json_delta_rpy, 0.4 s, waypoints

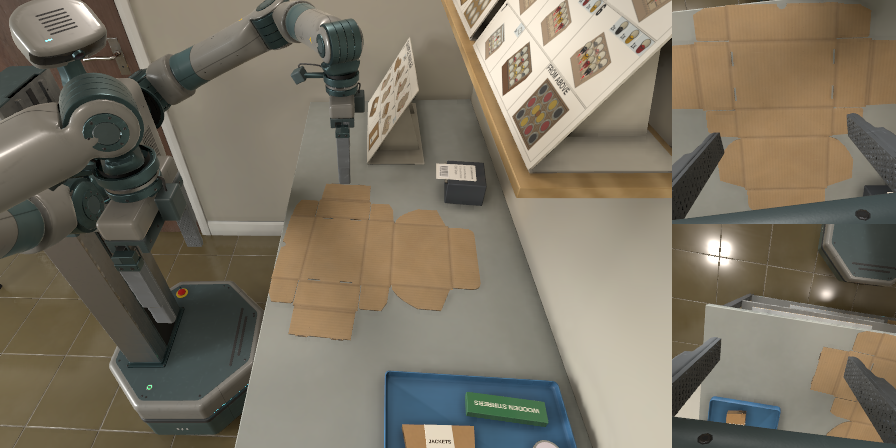R 386 -469 380, 0 2 -100, 3 100 2, 128. L 622 -73 296, 0 0 -100, 0 100 0, 128. Base. Camera 644 -861 845, -5 72 -69, 100 2 -5

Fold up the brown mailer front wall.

{"right": {"position": {"x": -20.5, "y": -45.6, "z": -72.3}, "rotation": {"roll": 7.9, "pitch": 0.8, "yaw": -13.2}}, "left": {"position": {"x": 0.1, "y": 0.3, "z": 0.1}}, "base": {"forward": -0.1, "left": -0.2, "turn_left": 0.0}}
